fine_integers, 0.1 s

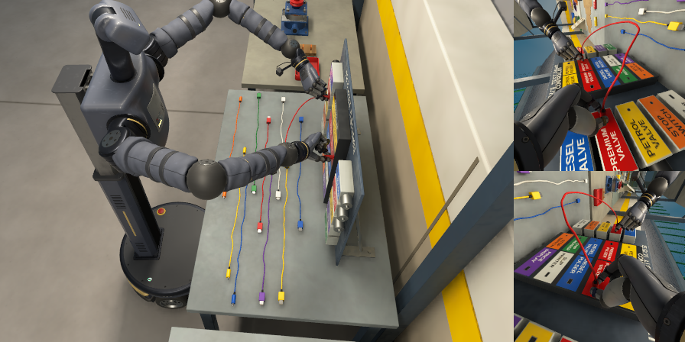R 678 -113 275, 81 -2 -58, 3 100 1, 0, tips 19 37 123, 16 58 126, 7 45 63, -11 43 56, -22 42 51. L 705 191 275, 81 -13 -57, 16 99 0, 0, tips 18 -37 124, 16 -59 126, 7 -45 63, -10 -43 56, -22 -42 51. Base. Camera 435 -960 1260, 0 62 -78, 100 -1 0
67771,-11330,27521,359,21885,-114,0,1900,3673,12329,1627,5823,12552,659,4503,6270,-1052,4303,5611,-2212,4218,5087,70542,19116,27520,1716,21773,-943,0,1846,-3737,12352,1640,-5894,12624,666,-4495,6291,-1007,-4270,5629,-2210,-4215,5104,0,0,0

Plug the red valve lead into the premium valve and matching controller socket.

68233,-11554,27517,491,21820,-232,0,1900,5375,11628,1927,3975,11752,646,4502,6331,-1070,4312,5599,-2168,4224,5074,70910,19185,27564,1578,21731,-838,0,1897,-5435,11652,1940,-3892,11774,664,-4499,6286,-1017,-4282,5618,-2178,-4224,5107,4,0,0
